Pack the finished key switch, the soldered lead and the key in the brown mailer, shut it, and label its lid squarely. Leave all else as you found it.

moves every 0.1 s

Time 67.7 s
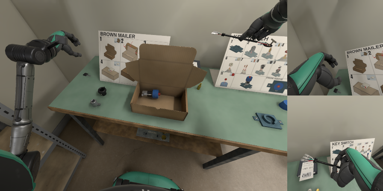C550 R602555375470591529574504567000t518536606i520553608m507545563r490543556l478542551e605549267 L420562375521576561527556421040t515480624i523426625m506426625r490460566l479461560e406592260 E509543

B500517475
B500508488
hold
hold
Rt502505498
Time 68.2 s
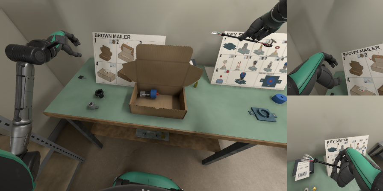C550 R602555375469591529574504567000t518536606i520553608m507545563r490543556l478542551e604549267 L419562375521576561526556421040t515480624i523426625m506426625r490460566l479461560e405592260 E509543

hold
hold
hold
hold
R496499486500498500500
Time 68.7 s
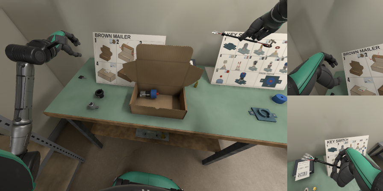C550 R602555375469591529574504567000t518536606i520553608m507545563r490543556l478542551e604549267 L419562375521576561526556421040t515480624i523426625m506426625r490460566l479461560e405592260 E509543

R490498471499496501500
R485498457499494501500
R480498449499493502500
R476500445498492502500
R472503446497491502500e520501461
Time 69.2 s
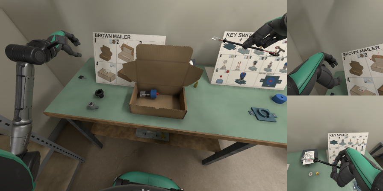C550 R593554354465590525567505574000t518536606i520553608m507545563r490543556l478542551e613553252 L419562375521576561526556421040t515480624i523426625m506426625r490460566l479461560e405592260 E509543

R466508451497490502500
R460514456497490502500
R454520465497491502500
R451525474497492502500
R448530484497492502500
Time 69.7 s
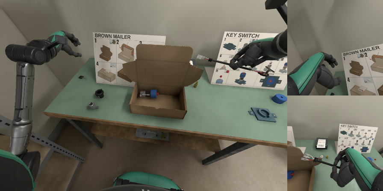C550 R575561335461590517556509582000t518536606i520553608m507545563r490543556l478542551e618555240 L419562375521576561526556421040t515480624i523426625m506426625r490460566l479461560e405592260 E509543

R447532491498492501500
R446532497498493501500
R446531501498493501500
R445529506498493501500
R445528508498492501500e474519528
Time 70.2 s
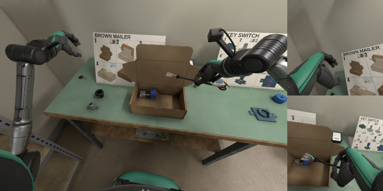C550 R545579332457590508544513589000t518536606i520553608m507545563r490543556l478542551e609566249 L419562375521576561527556421040t515480624i523426625m506426625r490460566l479461560e405592260 E509543

R444526511499492501500
R445525512499492501500
R450524512499492501500
R457523511499493501500
R470521508499495501500
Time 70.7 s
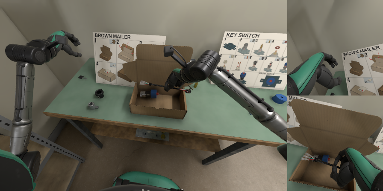C550 R519592338456590499531517594000t518536606i520553608m507545563r490543556l478542551e594574262 L419562375521576561527556421040t515480624i523426625m506426625r490460566l479461560e406592260 E509543

R482518505
R493511502500499501500
hold
hold
hold
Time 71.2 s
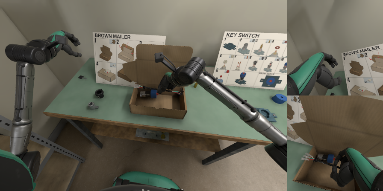C550 R514597339455589497528518594000t518536606i520553608m507545563r490543556l478542551e590576264 L419562375521576561526556421040t515480624i523426625m506426625r490460566l479461560e405592260 E509543

R503510501
R505522502
R504533501e503506490
R502537500e502507490
R501539499
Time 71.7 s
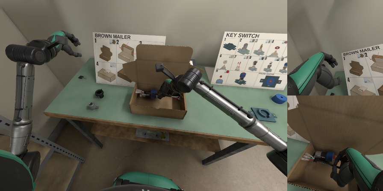C550 R515608340455589497528518594000t518536606i520553608m507545563r490543556l478542551e591579260 L419562375521576561526556422040t515480624i523426625m506426625r490460566l479461560e405592260 E509543

R501538500
R500533500
R500528500
R500522499
R500516499
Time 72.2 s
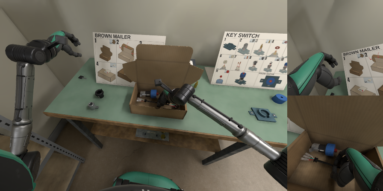C550 R515625340455589497528518594000t518536606i520553608m507545563r490543556l478542551e589583256 L419562375521576561527556421040t515480624i523426625m506426625r490460566l479461560e405592260 E509543

R500508499
R500502500
hold
hold
hold
Rt501503499i500496498
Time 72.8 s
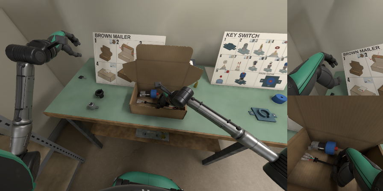C550 R515627340455589497528518594000t518536606i520553608m507545563r490543556l478542551e589584256 L419562375521576561527556421040t515480624i523426625m506426625r490460566l479461560e405592260 E509543

Rt500501499i500499499
Rt500499500i500501500
Rt500498500
Rt500498500i500502500
Rt500496500i500506500m500500502r500499501l500499501
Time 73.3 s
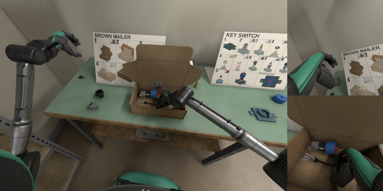C550 R515627340455589497528518594000t518534606i520554608m507545563r490543556l478542551e589584256 L419562375521576561527556421040t515480624i523426625m506426625r490460566l479461560e405592260 E509543

Rt500495500i499509500m500499506r500500503l500499504
Rt500497500r500499504l500499503
Rt499499500m500500506r500499503l501499505
Ri499501500m500500506r500497504l501499504
Rr500498504l501499504
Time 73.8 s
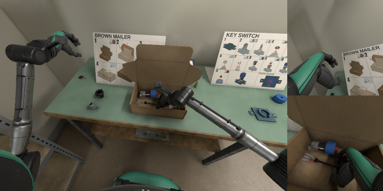C550 R515627340455589497528518594007t518531606i518563608m507544572r490540562l479539557e589584256 L419562375521576561527556421040t515480624i523426625m506426625r490460566l479461560e405592260 E509543

hold
Rr500500502
Rr500500502l500500501
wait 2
Lt500504501i500495501m500504498
Lt499513502i497485502m499517488
Lt500524501i495477501m499529468
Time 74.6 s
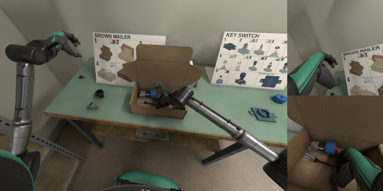C550 R515627340455589497528518594007t517531606i518563608m507544574r490540565l478539560e589584256 L419562375521576561527556421044t515485625i523420627m506432621r490460566l479461560e405592260 E509543

Lt500526498i493476498m500525459
Lt500519497i494484496m501512465
Lm501502485
Lm500501494
Lt501501500m500500496
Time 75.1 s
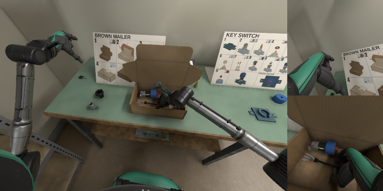C550 R515627340455589497528518594007t517531606i518563608m507544574r490540565l478539560e589584256 L419562375521576561527556421070t514512623i515398625m506456578r490460566l479461560e405592260 E509543

Lm500500496
Re493509495
Re483520488
R499500499500499500500e476526483
Re472525483
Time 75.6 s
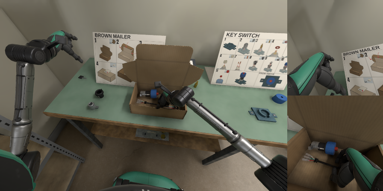C550 R515626340454589497528518594007t517531606i518563608m507544574r490540565l478539560e584590251 L419561375521576561527556421070t515512623i515398625m506456574r490460566l479461560e405592260 E509543

R499500500e470523483
Re467521484
Re474515488
hold
hold
